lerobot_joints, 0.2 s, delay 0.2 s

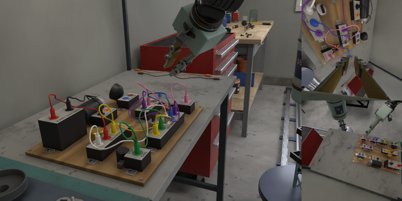R joints -29 51 105 -58 57 48, 761 131 174, 18 -71 -68, 40 -58 71, 22. Torso joints 260. Base. Camera 1008 1030 397, -17 -92 -34, -98 20 -5
{"j1.pos": -29.0, "j2.pos": 50.6, "j3.pos": 105.2, "j4.pos": -57.8, "j5.pos": 56.8, "j6.pos": 47.5, "grip.pos": 12, "t1.pos": 259.9, "forward.pos": 0.0, "left.pos": 0.0, "turn_left.pos": 0.0}

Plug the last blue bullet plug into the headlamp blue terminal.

{"j1.pos": -25.4, "j2.pos": 54.9, "j3.pos": 100.4, "j4.pos": -54.7, "j5.pos": 63.2, "j6.pos": 21.1, "grip.pos": 12, "t1.pos": 259.9, "forward.pos": 0.0, "left.pos": 0.0, "turn_left.pos": 0.0}
